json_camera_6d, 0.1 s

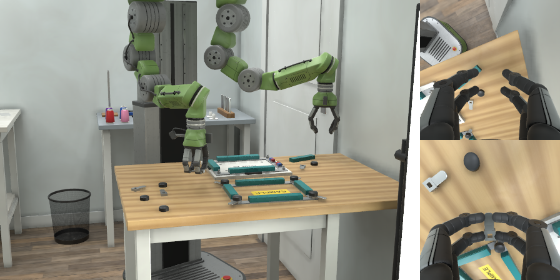R -46 108 1755, 0 98 20, 27 -19 94, 10, tips 18 -15 130, 18 11 130, -18 15 130, -18 -16 130. L 444 -41 2116, 0 98 21, 98 4 -17, 41, tips 19 29 147, 18 -28 147, -18 -28 146, -18 29 146. Base. Camera 509, 0 -98 -20
{"right": {"position": [-0.046, 0.108, 1.755], "rotation": [-0.964, -0.058, 0.260, 0.266, -0.191, 0.945], "gripper": 0.010, "thumb": [0.018, -0.015, 0.130], "index": [0.018, 0.011, 0.130], "middle": [-0.018, 0.015, 0.130], "ring": [-0.018, -0.016, 0.130]}, "left": {"position": [0.444, -0.041, 2.116], "rotation": [0.175, -0.202, 0.964, 0.985, 0.038, -0.171], "gripper": 0.041, "thumb": [0.019, 0.029, 0.147], "index": [0.018, -0.028, 0.147], "middle": [-0.018, -0.028, 0.146], "ring": [-0.018, 0.029, 0.146]}, "base": [0.000, 0.000, 0.000]}

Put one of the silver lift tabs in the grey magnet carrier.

{"right": {"position": [-0.027, 0.100, 1.778], "rotation": [-0.995, 0.016, -0.097, -0.098, -0.203, 0.974], "gripper": 0.000, "thumb": [0.018, -0.009, 0.126], "index": [0.018, 0.001, 0.124], "middle": [-0.018, 0.003, 0.124], "ring": [-0.018, -0.004, 0.124]}, "left": {"position": [0.444, -0.041, 2.116], "rotation": [0.175, -0.202, 0.964, 0.985, 0.037, -0.171], "gripper": 0.042, "thumb": [0.019, 0.029, 0.147], "index": [0.018, -0.029, 0.147], "middle": [-0.018, -0.028, 0.146], "ring": [-0.018, 0.029, 0.146]}, "base": [0.000, 0.000, 0.000]}
